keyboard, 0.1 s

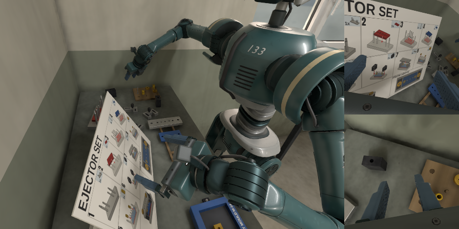R -210 431 950, -47 80 38, 64 1 77, 42. L -14 331 280, -72 40 56, 49 -28 83, 110. Base. Camera 1424, 4 58 81, 100 -7 0

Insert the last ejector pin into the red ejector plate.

R> d4 f3 w6 e4
